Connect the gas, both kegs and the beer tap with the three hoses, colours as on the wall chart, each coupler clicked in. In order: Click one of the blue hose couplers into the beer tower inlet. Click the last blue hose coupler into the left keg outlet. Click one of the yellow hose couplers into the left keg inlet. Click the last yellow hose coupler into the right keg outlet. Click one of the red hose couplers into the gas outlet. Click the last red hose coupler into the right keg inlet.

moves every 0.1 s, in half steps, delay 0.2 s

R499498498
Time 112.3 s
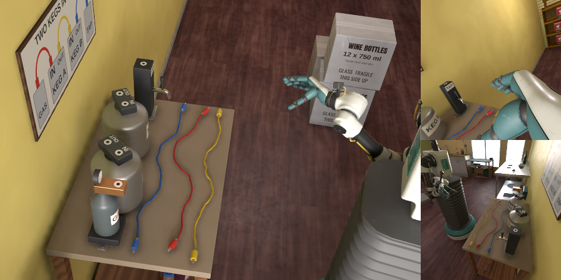C543 R583771601410544506494475597096t515488623i521606624m504606625r487607622l472604602e684809551

hold
Ri501500500r500489501l500498501
R499496496i502500500m501500500r500458494l502476507
Rm502500500r502437467l506446496
Rm502500500r503451448l507440468
Ri501500500l505463455
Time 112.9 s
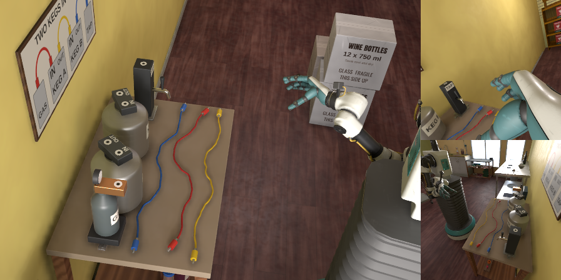C543 R583771601410544506494475597096t515488623i523605624m505606625r488560612l474575609e684809551

Rl501490466
hold
Rr500500498l500502495
Rr500501496l501501497 B501498504
Rr500501496 B503492514
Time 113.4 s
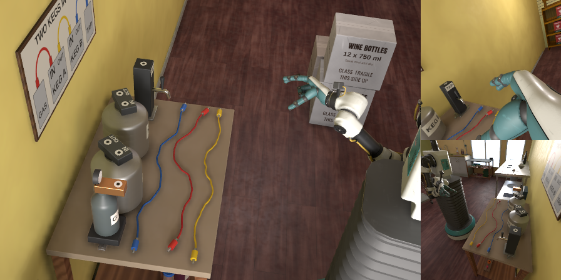C543 R583771601410544506494475597096t515488623i524605624m506606625r490539569l478539561e684809551

Rr500500498l500500499 B506484528
Rr500500499 B510476541
B514469552
B516464561
B518461569
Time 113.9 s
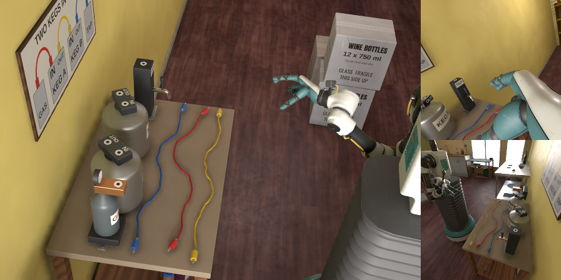C543 R568770601410544493481475595096t515488623i524605624m506606625r490540566l479539560e676809564

B519459573
B520458575
B519459572
B518461568
B516464562
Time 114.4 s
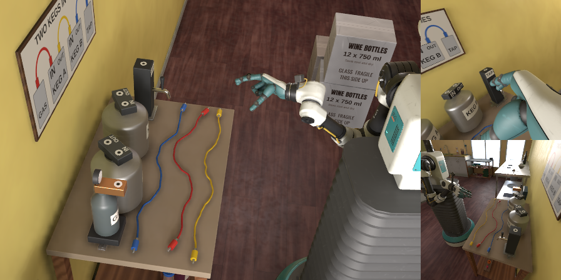C543 R537771594416544469455475586096t515488623i524605624m506606625r490540566l479539560e652809586

B513470553
B510476542
B507483530
R503496495 B504492515
hold
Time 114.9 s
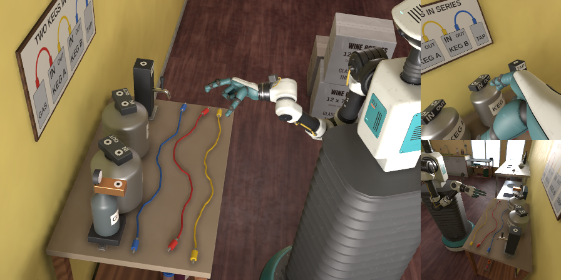C543 R521771586422544456442475578096t515488623i524605624m506606625r490540566l479539560e633809597

hold
hold
hold
hold
hold
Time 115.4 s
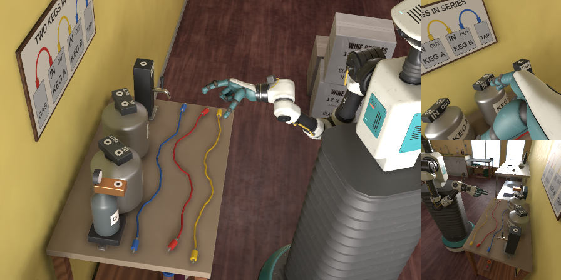C543 R521771585422544456442475577096t515488623i524605624m506606625r490540566l479539560e632809599

hold
hold
hold
hold
E498501
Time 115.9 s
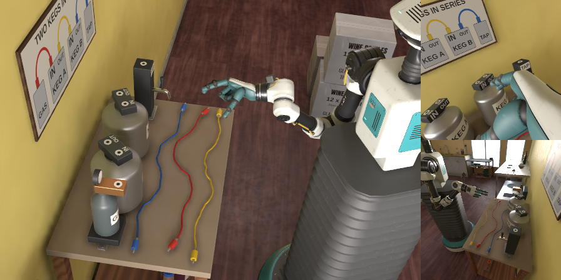C543 R521771585422544456442475577096t515488623i524605624m506606625r490540566l479539560e632809599

E482506
E453517
E419529
E393539
E382543
E388540
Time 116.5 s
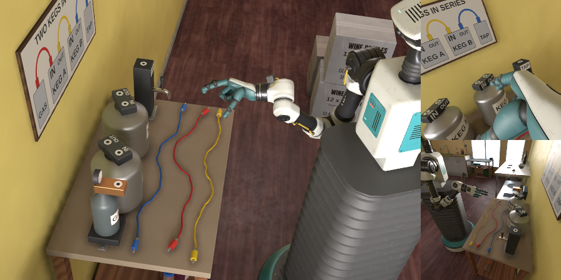C543 R521771585422544456442475577096t515488623i524605624m506606625r490540566l479539560e632809599

E412531
E446519
hold
hold
hold
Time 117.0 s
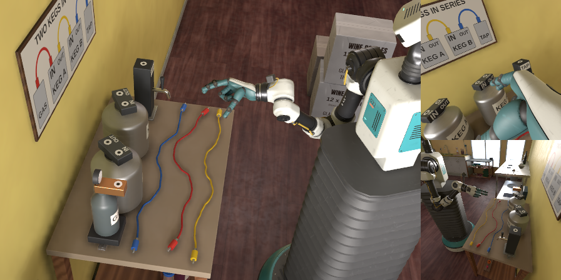C543 R521771585422544456442475577096t515488623i524605624m506606625r490540566l479539560e632809599

hold
hold
hold
R493512508508502494500t500506501i500491501m500493500
R485528520516504488500t500512501i500485501m500488500
R481542534523504480500t500513501i500487500m500488500
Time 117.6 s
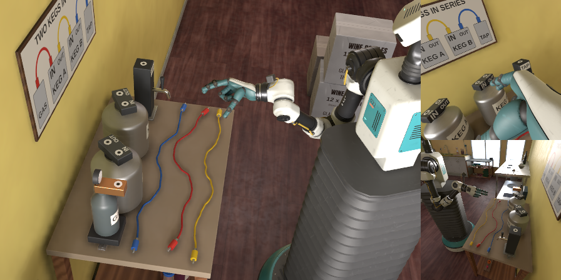C543 R520773586423548458442474577094t515492624i524599625m506602625r490540566l479539560e632809600

R480550545528506475500t500513500i500489500m500488500
R481552552530504474500t500513500i500488500m500488500
R484552554531504476500t500513500i500488500m500488500
R489554559532502474500t500512500i500488500m500488500
R490556563532502474500t500510500i500495500m500488500
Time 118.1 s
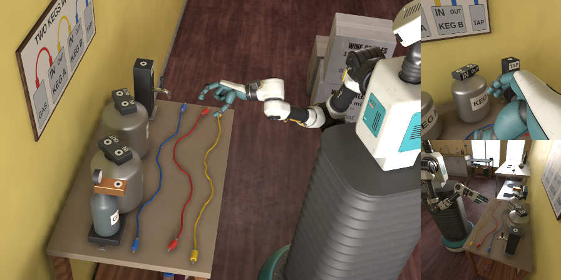C543 R515786599433569473439468572056t515511624i524580625m506584625r490540566l479539560e627803617

R491556569532500474500t500509500i500495500m500495500
R491556573530500474500t500502500i500496500m500495500
R494554579530498474500t500503500
R496554580532498474500t500505499i500497499m500496499r500500499l500500499
R498552583532498474500t500502500i500499500m500499500r499500500l501500500
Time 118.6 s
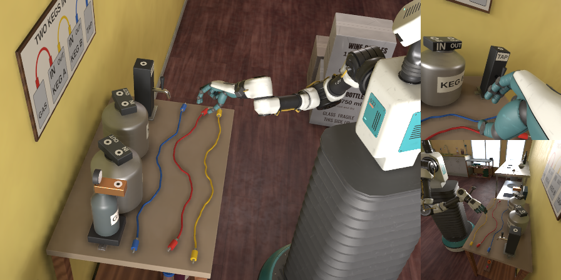C543 R514802618451587495431465563035t515521624i524571625m506572625r490540566l479539560e625792636

R498552583529498473500r499500500
R496548584529496473500r500500501
R495546585529494473500
R492546584529492473500
R486546580527492473500
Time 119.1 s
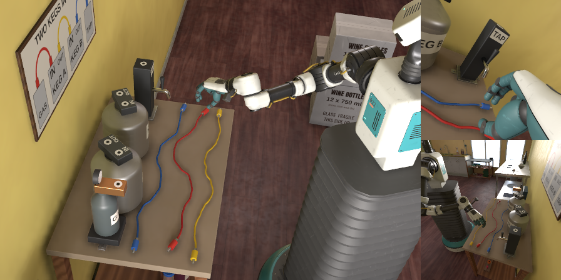C543 R514816642474595518420468551032t515523624i524570625m506571625r490540567l479539560e623783646

R470548577527490473500r500500499
R454550571525488474500
R441546553521488479500
R438538532515488486500
R446526513512488492500
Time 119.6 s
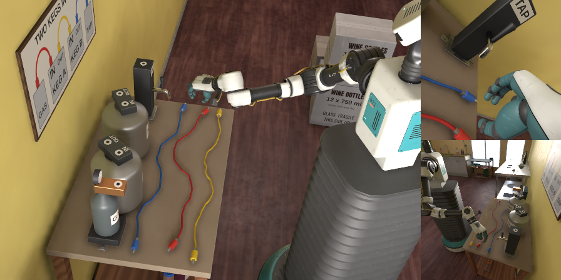C543 R505830662493592538410479537032t515523624i524570625m506571625r490540566l479539560e611788637

R460516504509492496500
R479506497504496498500
hold
R501496497
hold
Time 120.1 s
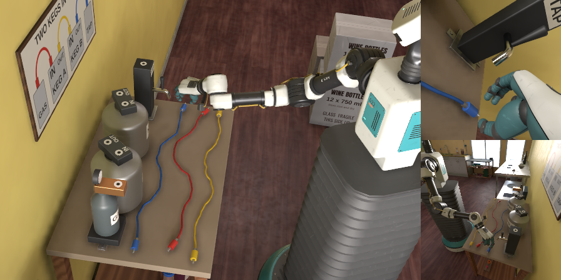C543 R496834664496590542406481530032t515523624i524570625m506571625r490540566l479539560e601790628

hold
hold
hold
R504492498
hold
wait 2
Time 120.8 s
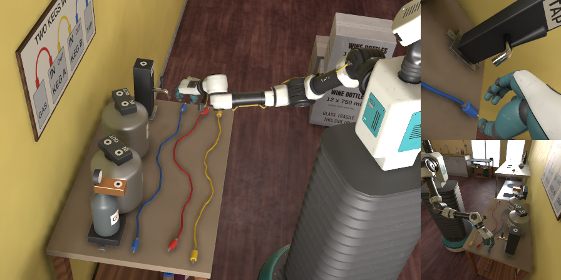C543 R497834664496590542407481530032t515523624i524570625m506571625r490540566l479539560e602790628

R496522497500494500500
R493548499500492500500
R494552501500494500500
R494538501t500505500i500495500m500495500
R496522500
R497514499t500505500i500495500m500495500
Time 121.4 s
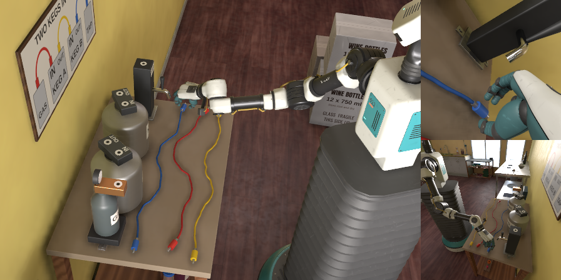C543 R495843664494591542405482526032t515524624i524570625m506571625r490540566l479539560e599792624

Rt500505500i500495500m500495500
Ri500495500m500495500
Rt502505500i500494500m500495500
Rt502501500i500499500m500495500
Rt502503499i500498499m500499499
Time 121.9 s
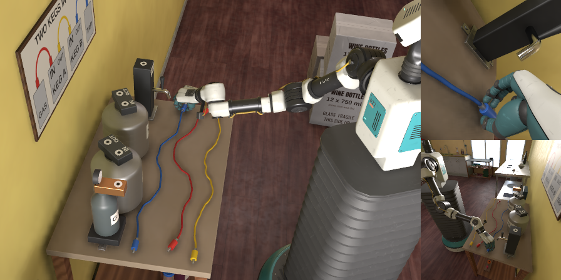C543 R494845664494590542405481526018t513530625i524562626m506562626r490540566l479539560e597792623

Rt503512497i499494498m500496498r500500499l500500499
Rt504522493i498489496m500492496r500500497l500500497
Rt504527490i498486495m500489495
Rr500500497l501500497
R507494501499500503500i497486495m499488494r500500497
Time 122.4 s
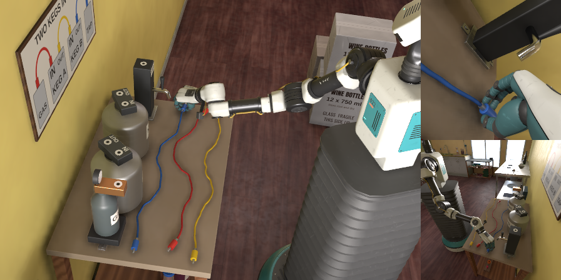C543 R494846664494590542405481526014t513532624i525560625m507560625r490540563l479539557e597792623

R515488504497502508500r500500497l501501498
R524474508495506513500t504522492i497488496m499490495r500500497l500500498
R529458510492508520500t504518494i498490497m499492497r500500497l500500498
R529442510487510524500l500500498
R525430510482512527500t503518494r500501498l500501498
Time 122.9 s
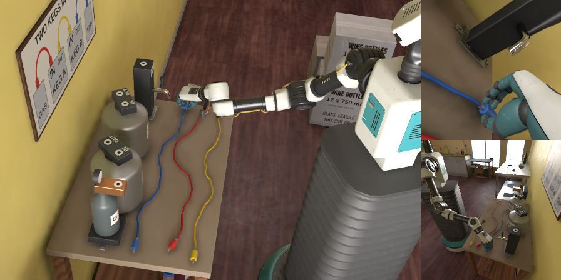C543 R498842666487591539408474530014t514532624i524561626m507560625r490540559l479539554e605792629

R514424511480514527500
R503422512480516527500t503520493i498488496m500491496l500501499
R492422515477518527500t503523492i498487495m500490495r499501499l500501499
R482422518477518527500t503518494i499489496m499492496
R475422517477518527500m499492497r500501499l500501499
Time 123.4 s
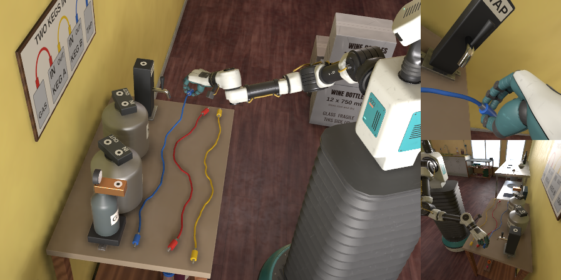C543 R499823669469591526422460547014t514532624i524561626m507560625r490541557l478541552e614782645

R471424514477518527500i498490497r500502499
R469422513477518527500
R468426511478518524500
R466426508478518524500
R467430505476516525500
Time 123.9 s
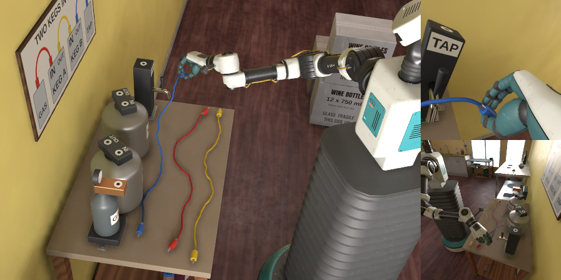C543 R491804673451586514441456567014t513532624i524560626m506560625r490543556l478542551e610774650

R468432502477516527500
R469434500477516527500
R468438498476516525500
R467440496475516526500
R468446493475516526500
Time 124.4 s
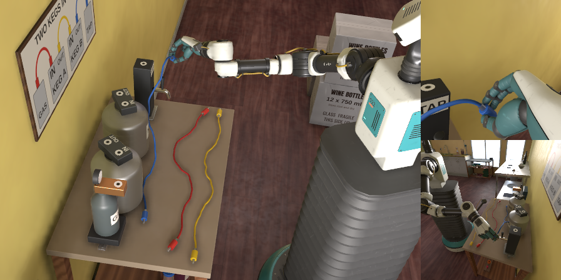C543 R480786673433574504463462585014t513532624i524560626m506560625r490543556l478542551e603773648

R468450493475514526500
R468456493474514524500t504519493i498489496
R467460496474516524500t504522492i498488495m499490495
R466470494473516522500t504518494i498490496m499492496
R467480492473516522500m500492497
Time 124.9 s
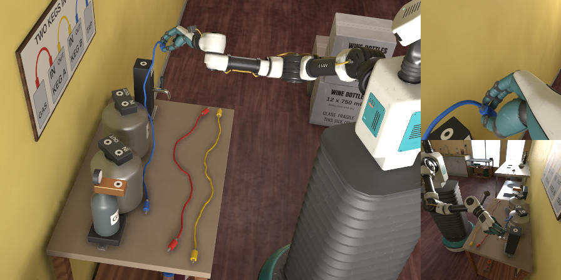C543 R471775672419559499481476595014t513532624i524560626m506560625r490543556l478542551e592774640

R468488489474514519500
R472498487476512518500
R478504486480508514500
R488506488485506510500
R494502492490504507500
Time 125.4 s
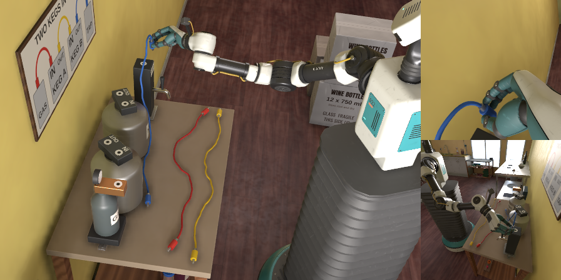C543 R462774669410544496495497600014t513532624i523560625m507560625r490543556l478542551e583775629

hold
hold
hold
hold
hold
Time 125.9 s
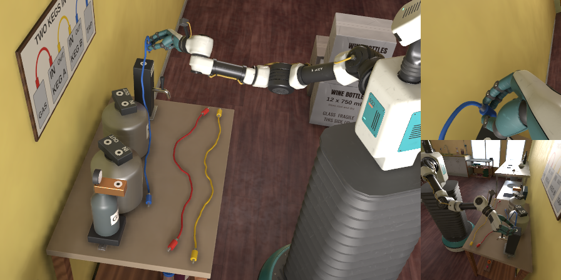C543 R461774669409542496496500600014t513532624i523560625m507560625r490543556l478542551e582776628

hold
R506496499
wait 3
R497498484496500502500
R489502468493500503500
R486506458491500504500
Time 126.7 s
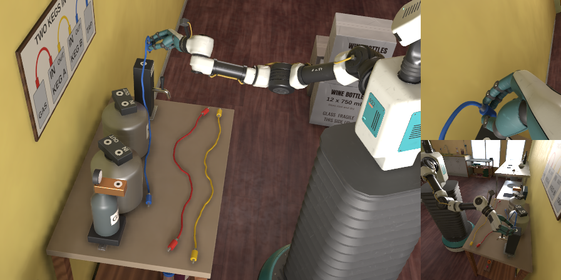C543 R461774668409542496496501600014t513532624i523560625m507560625r490543556l478542551e582776627

R488504461492500506500
R491508469
R496510478
R497510486t506519494i499491497m499491496
R500506496
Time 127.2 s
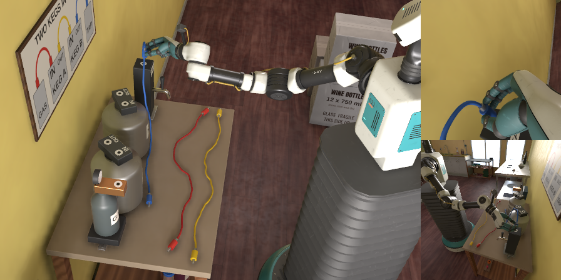C543 R458778659408538494496506600014t513532624i523560625m507560625r490543556l478542551e579778621

R502504499
R502504499
R502504499
R500502500
R502502499
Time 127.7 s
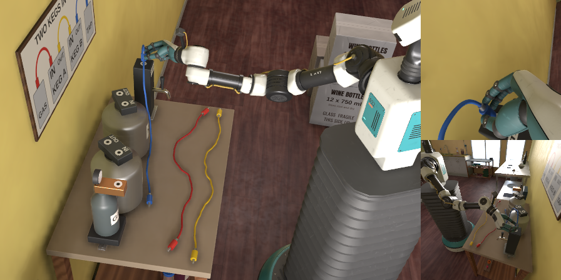C543 R457780659408539494496506600014t514531624i524560625m506560625r490543556l478542551e579778620

R504502498
R505500497
hold
Rt504520494i498490497
Rt503519494i498491497m499493497
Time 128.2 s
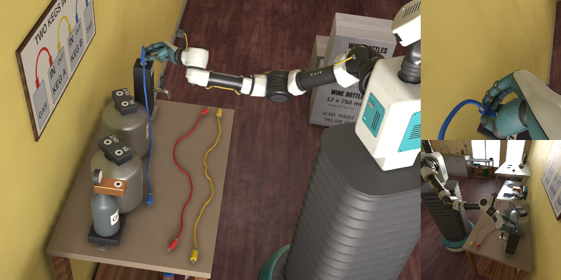C543 R457781659408538494496506600014t514531624i524560625m506560625r490543556l478542551e579779620

hold
Rt503518494
R502500499502500499500t504521493i498488496m500491497
R503508496507500501500t504522492m500491496
R502514495512500501500t503523491i498487495
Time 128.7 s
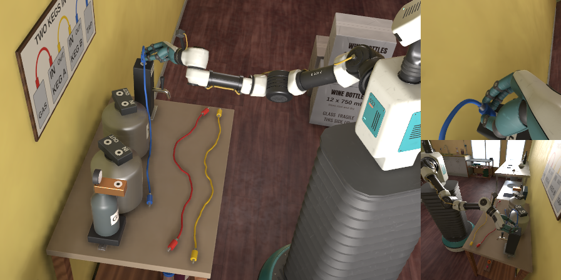C543 R457781659408539494496505600013t515532624i524560626m506559625r490543556l478542551e579779620

R502520495511500499500t503526490i497486495m499489495
R500520496509500500500t504529488i496485494m499488494
R498524496506500499500t504530487i496484494m499487494
R498524496504500500500t502530487i497483493
R497522495504500498500t501529488
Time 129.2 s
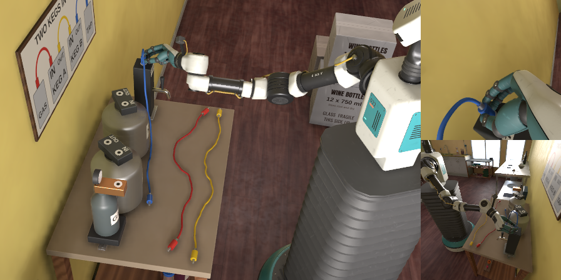C543 R457784659408538497496497600012t517533624i524561626m505559625r490543556l478542551e579780619

R497524495
R495524494501500497500t498528488
hold
Rt500528487i495482493
hold
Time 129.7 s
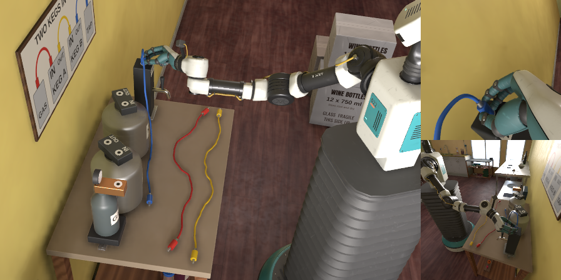C543 R457785658407537498496494600012t518534624i526562626m505560625r490543556l478542551e579780618

hold
R496512497
R500504496499500498500
R503496496
R503490496t500521492i498486495m500489495
R503488496t500507498i499495499m500496499
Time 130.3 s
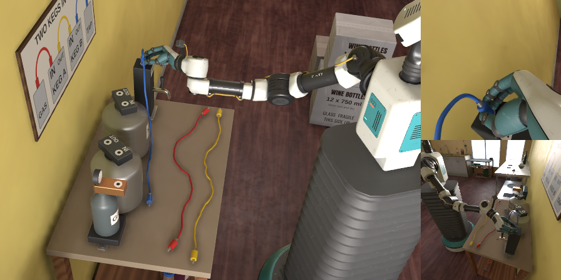C543 R457785658408538498496494600012t518534623i524563626m505560625r490543556l478542551e580781619

Rt501499500i500501500m500501500
Rt501497500i500503500m500503500
Rt501496500i500505500m500505500
Rt499495500i500504499m501506500r500500503l500498504
R504496498t497496500i500502499r500499504l500499503
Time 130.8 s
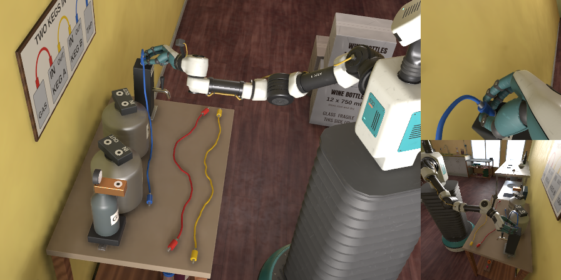C543 R457784658408538498496494600021t519530624i524567626m505564625r490543556l478542551e580781619

Ri500500499m501502500r500498507l501498506
Rt498493501i500505500m501506500r500499504l501500503
R508492498502500499500r500501503l500500503
R515488499504498500500r500500502l500500502
R528482498510498497500t500498500r500500502
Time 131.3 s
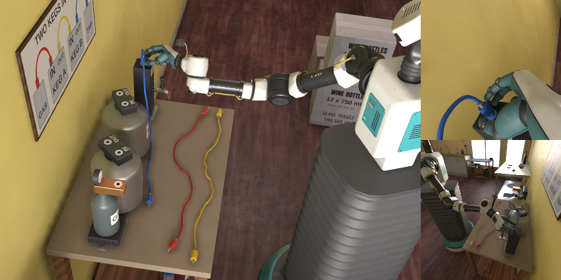C543 R458784658408538498495494600036t515522625i524572626m506572625r490542563l478540557e581781619

R541476493517496494500
R555468480523490493500r500499501l501500501
R562466468528484489500r500499501
R557472457531482487500r500499501l500499501
R547478450531480485500
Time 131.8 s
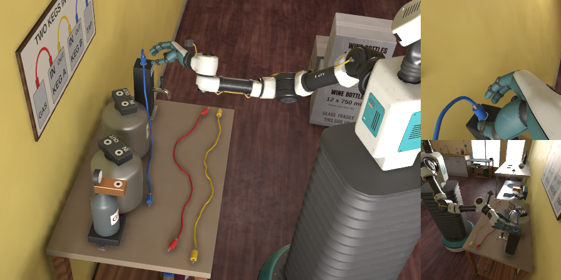C543 R470778654411545499486476596037t515521625i524573626m507573625r490540565l479540559e592784628

R536488447529478486500
R530494443529476486500
R524502444526476485500
R519506444526476485500
R515512439524474486500
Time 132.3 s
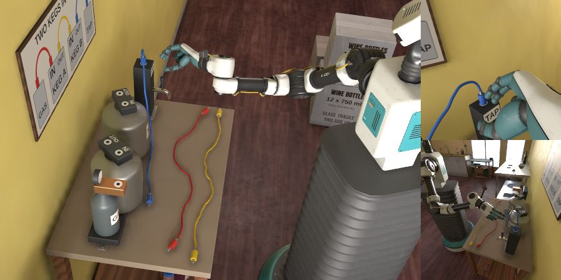C543 R479777640418557495464456582037t515521625i524573626m507573625r490540566l478539560e602786635

R514516438525474488500
R513520436525474488500
R512526432525474488500
R511526430525474488500
R509530427525472488500
